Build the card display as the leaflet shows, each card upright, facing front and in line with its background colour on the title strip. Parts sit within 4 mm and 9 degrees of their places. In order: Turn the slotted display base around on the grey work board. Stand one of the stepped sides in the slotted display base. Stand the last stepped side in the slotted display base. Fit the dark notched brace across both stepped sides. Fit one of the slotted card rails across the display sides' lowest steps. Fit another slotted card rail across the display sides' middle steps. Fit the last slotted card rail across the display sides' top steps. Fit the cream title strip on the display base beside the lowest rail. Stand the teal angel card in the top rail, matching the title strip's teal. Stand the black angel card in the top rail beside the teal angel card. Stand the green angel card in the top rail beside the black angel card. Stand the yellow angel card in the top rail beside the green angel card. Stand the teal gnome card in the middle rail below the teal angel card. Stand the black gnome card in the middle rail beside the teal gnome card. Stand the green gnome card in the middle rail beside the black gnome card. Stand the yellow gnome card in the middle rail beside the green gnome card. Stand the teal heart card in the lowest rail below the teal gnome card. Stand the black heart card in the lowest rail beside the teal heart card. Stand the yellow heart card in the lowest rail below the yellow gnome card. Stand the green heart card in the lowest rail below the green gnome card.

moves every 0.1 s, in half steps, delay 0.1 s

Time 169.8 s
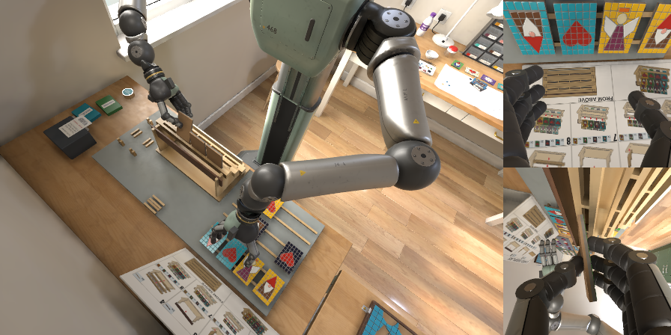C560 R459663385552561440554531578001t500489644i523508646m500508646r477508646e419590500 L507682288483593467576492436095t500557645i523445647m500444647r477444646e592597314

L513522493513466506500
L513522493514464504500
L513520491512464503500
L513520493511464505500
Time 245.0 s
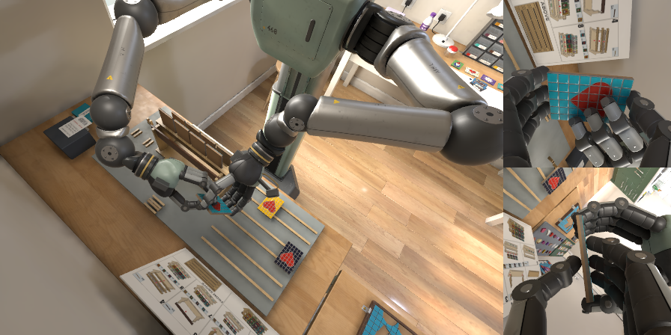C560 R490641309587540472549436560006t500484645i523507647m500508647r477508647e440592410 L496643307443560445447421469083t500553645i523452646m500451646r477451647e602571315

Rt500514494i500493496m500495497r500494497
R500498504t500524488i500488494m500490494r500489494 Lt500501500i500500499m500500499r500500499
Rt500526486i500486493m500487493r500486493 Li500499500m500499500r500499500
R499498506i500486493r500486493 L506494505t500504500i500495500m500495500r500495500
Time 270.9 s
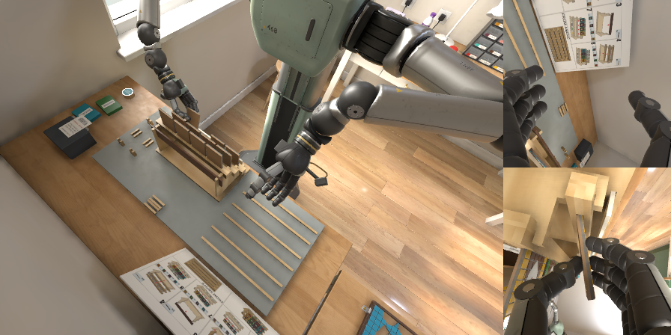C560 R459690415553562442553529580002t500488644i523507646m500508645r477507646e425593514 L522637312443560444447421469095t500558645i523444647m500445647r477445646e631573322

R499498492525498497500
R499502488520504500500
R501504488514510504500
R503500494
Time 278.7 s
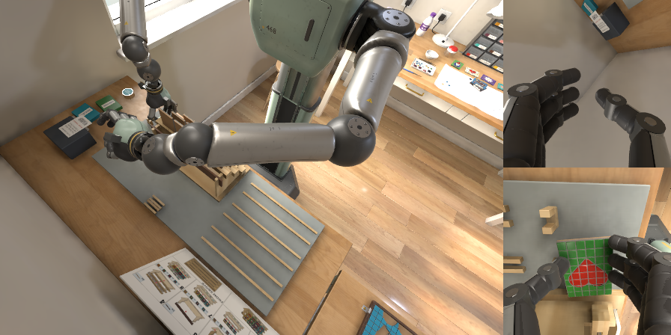C560 R428704425501600498554501584043t500470644i523532646m500531647r477532646e416595488 L428627345428545552479557421018t500519645i523484647m500483646r477484646e558591322

R458436463478512495500 L502500504
R451432452472516495500
R448432448468518496500
R452432444466518496500
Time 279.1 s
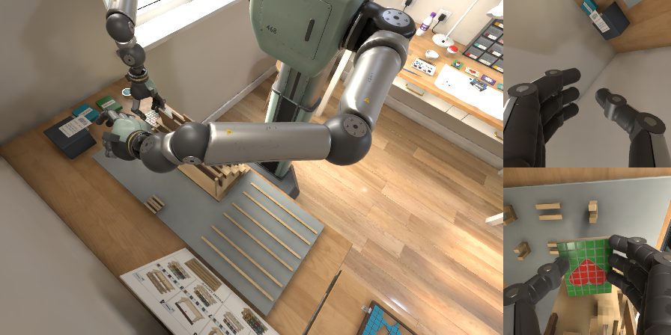C560 R419690416502598480562514577043t500470644i523532646m500531647r477529645e418591497 L427628345428545552479557421018t500519645i523484647m500483646r477484646e557591323

R458432443466518496500
R465430440466518496500
R473430438468516494500
R479430435466518494500
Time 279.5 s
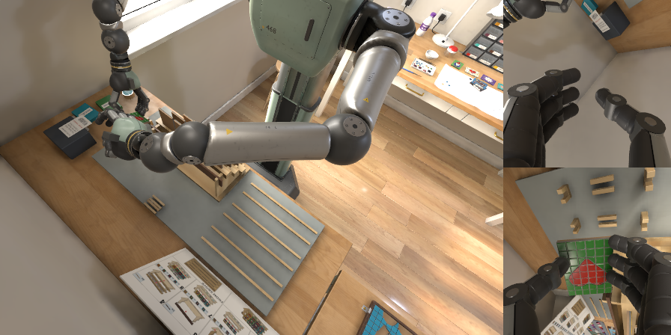C560 R409675402501590456572529563043t500471644i523532646m500531647r477529645e420589504 L427628345428545552479557421018t500519645i523484647m500483646r477484646e557591323

R486430432466518496500
R494430431466518496500
R500430430466518496500e496494496
R506432428466518496500e495496489
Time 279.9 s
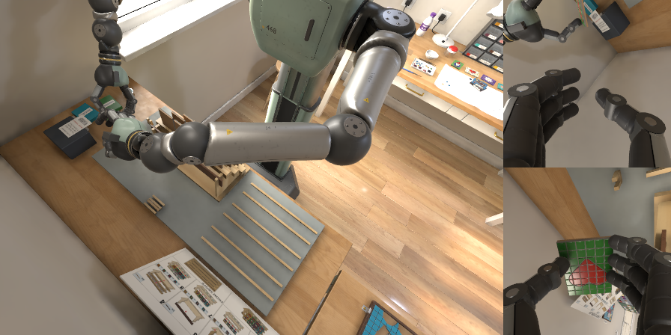C560 R406660387497577436581540544043t500471644i523532646m500532647r477529645e421588506 L427628345428545552479557421018t500519645i523484647m500483646r477484646e557591323

R511432425466518496500e492498483
R518436428468516494500
R522440432470514495500
R518456450478512497500
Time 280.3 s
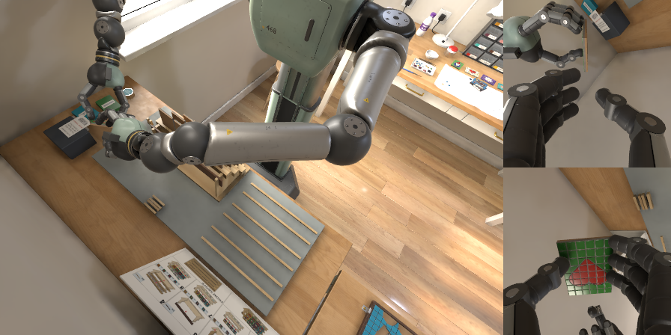C560 R408645370490559420587544523043t500471644i523532646m500532647r477529645e420587503 L427628345428545552479557421018t500519645i523484647m500483646r477484646e557591323

R514470467486508498500
R508484487
hold
R504498500498500502500
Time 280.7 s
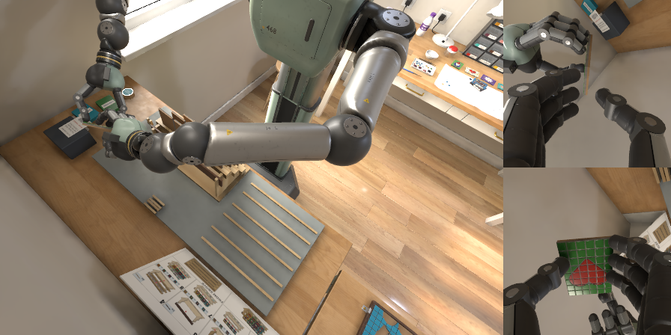C560 R410640364487553416588545514043t500471644i523532646m500532647r477529645e419588500 L427628345428545552479557421018t500519645i523484647m500483646r477484646e557591323

R504498500
hold
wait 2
L506498501
R506496501
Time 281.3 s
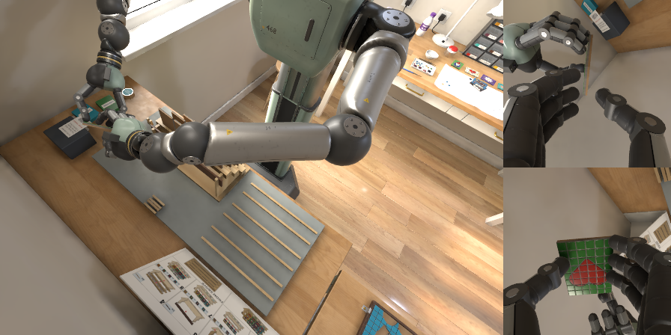C560 R410640364487552416588545514043t500471644i523532646m500532647r477529645e419588500 L427628345428545552479557421018t500519645i523484647m500483646r477484646e557591323

hold
hold
hold
L495502507
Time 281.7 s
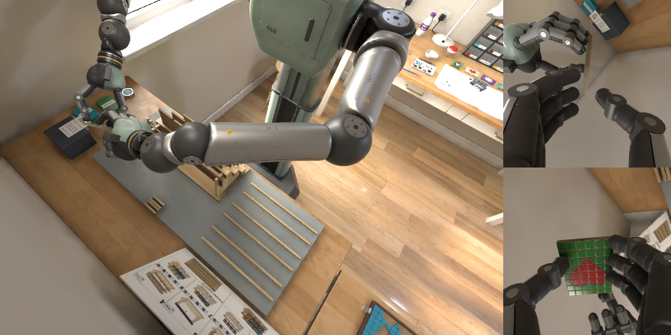C560 R410640364487552416588545514043t500471644i523532646m500532647r477529645e419588500 L427628345428545552479557421018t500519645i523484647m500483646r477484646e557591323

L484508514502502500500t500498500i500502500m500501500r500501500
L471516525504502500500t500497499
L462522532506502503500t500492497i500504499m500504499r500503499
L466520530504502502500t500499500i500501500m500500501r500499500
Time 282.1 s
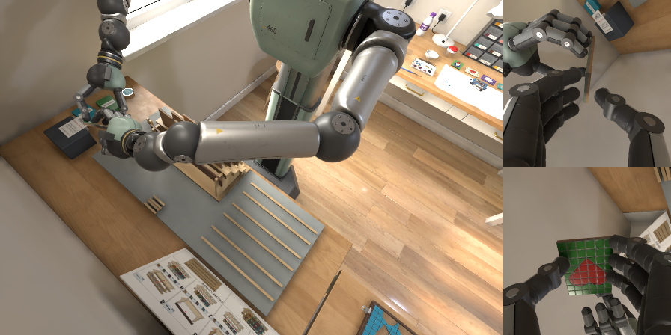C560 R410640364487552416588546514043t500471644i523532646m500532647r477529645e419588500 L422630349428544554478559422015t500517645i523485647m500484646r477484646e552593325

L475514521t500495498i500503499m500502499r500502499
L488506513502500502500t500501501i500501500m500500501r500500501
L499502506t500498501i500504500m500504500r500503501
L504498502t500503501m500504500r500503500
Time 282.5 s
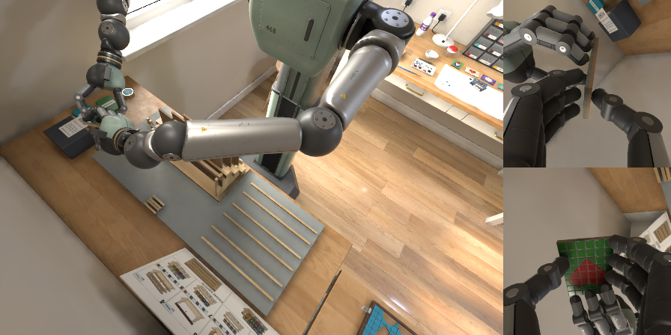C560 R410640364487552416588545514043t500471644i523532646m500532647r477529645e419588500 L416634353428542555476560424011t500514644i523487646m500486647r477485646e546595330

L504496500500500500500i500504500m500505500r500505500
R502498500 L504498502i500504500m500505500r500505500
Ri500496500 Li500504500m500505500r500504500
R504500500t500503499i500499500m500496499r500502501 L506500503i500504500m500505500r500505500
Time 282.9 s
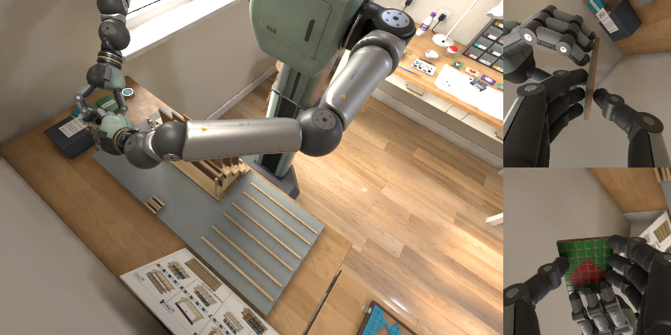C560 R410640364487552416588545514043t500471644i523532646m500532647r477529645e419588500 L416633353428542555476560424007t500516645i523492646m500491647r477490647e546595330

R508500501t500494500i500504500m500503499r500507501 Li500504500m500504500r500505500
Rt500488501i500508501m500508500r500511502 Lt500492497i500503498m500504498r500503498
Rt500487501m500509500r500509501 L506498501t500481492i500508496m500508496r500507496
Rt500491500 Lt500473486i500512493m500512493r500512493
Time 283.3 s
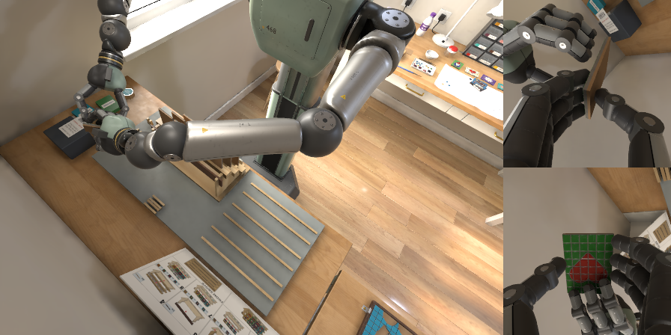C560 R410640364487552415588546514054t500464645i523537647m500536647r477536647e419588500 L417634353428542555476560424003t500516644i523495646m500495646r477494646e546596330

R504498502t500496500i500502500 Lm500512493
R505494511502500500500m500501500 L504498500t500475486i500513494m500514493r500513494
R507488523504498500500 L508500499498502500500
R508484539508494499500 L521500508492504499500t500476487
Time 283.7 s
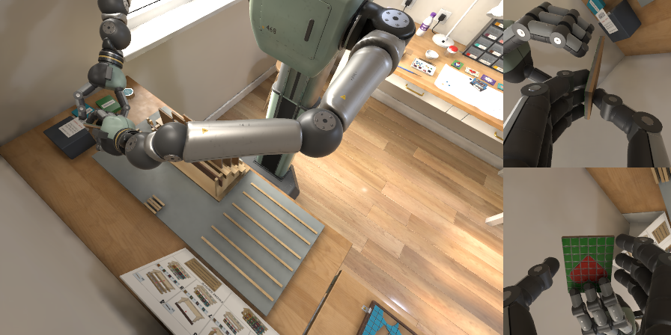C560 R411640365487553416588545515064t500459645i523540647m500540647r477539647e419588501 L417634353428542555476560424001t500513644i523495645m500495646r477494646e546596329

R508486555514490500500t500498500i500502500m500501500r500502500 L536500520484506500500e520480482
R511490566522486499500t500495500i500505500m500505500r500505500 L554498534476510499500
R512496568528482499500t500492500i500508500m500508500r500509500 L569492546470512499500
R512500568532480498500t500489500i500511500m500511500r500511500 L574492553468514496500
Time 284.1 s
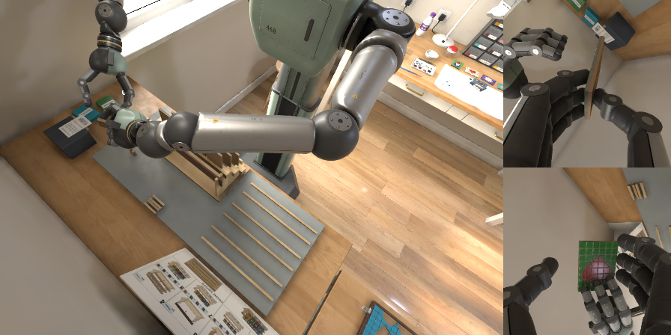C560 R412638378494563423586542528069t500456645i523542647m500542647r477542647e422586508 L425635359432551553472549417001t500513644i523495646m500495646r477494646e552592326

R508502567532480498500t500488500i500512500m500512500r500512500 L574494555466516496500
R506502569532480498500t500487500i500512500m500512500r500511500 L572494557466516496500
R508502569532478498500t500487500i500511500m500512500r500511500 L572494557466514496500
R510502570534478498500i500508500r500508500 L576494557466516498500
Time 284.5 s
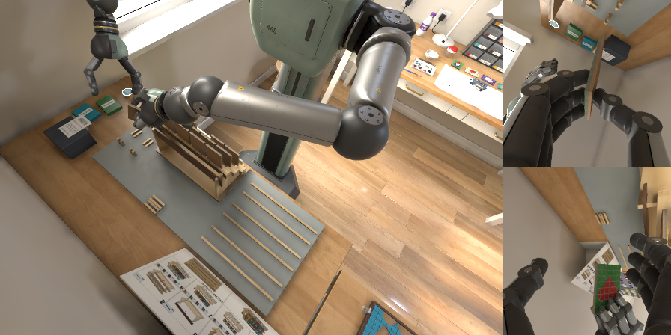C560 R414639394506579439581532549096t500443645i523556647m500556647r477556647e423584511 L441634370438565545464527411001t500513644i523495646m500495646r477494646e560583321

R510502568534478500500 L576496557466516498500e510448501
R513502566534478500500t500497500 L574502555466514496500
R511502564532480498500 L568510552470514497500
R508500551524484499500 L554518542476512497500
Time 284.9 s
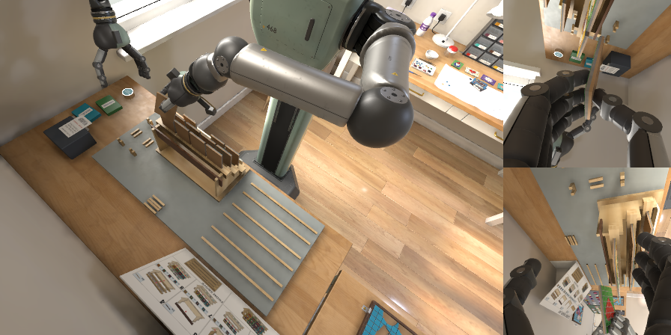C560 R416640409515591462572516568109t500436645i523562647m500562647r477562647e422582508 L457635382444576533454505411001t500513644i523495646m500495646r477494646e563573321

R506500535518488500500e494482483 L537520528484508498500
R507502525514492500500e498470486 L530520522488506499500
R507500523514492500500e497466488 L530520522488506499500
R507498527514492500500e499464488 L535528526486506498500
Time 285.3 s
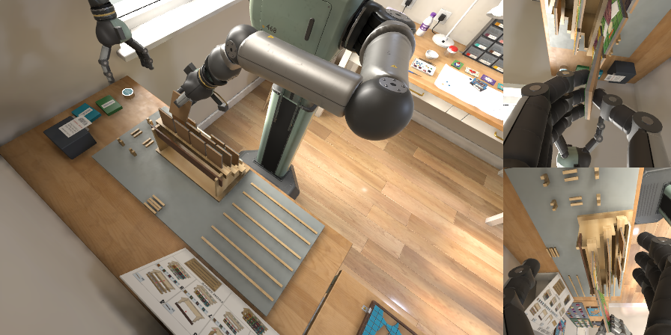C560 R417641417518595475566507575110t500435645i523562647m500562647r477562647e421578505 L465640388447580527449495414001t500513644i523495646m500495646r477494646e562569322

R505498529512492499500e501462488 L544548533480508498500
R503500527510494501500e503464490 L550572540478510497500
R504500517506496501500 L548584540480508500500
R504498504 L542590533482508500500e453534521
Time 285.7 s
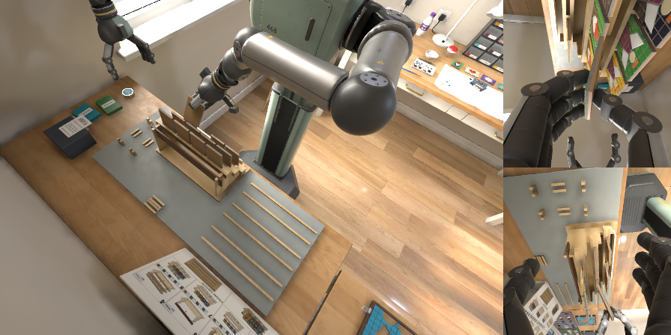C560 R418641422519597484562500578110t500435645i523562647m500562647r477562647e422571504 L474653395449584518444483419001t500513644i523495646m500495646r477494646e556570325

R502498498502500500500 L535592526484506498500
L530592520488504499500
R504498500 L519582512492504499500
L511566507494502499500
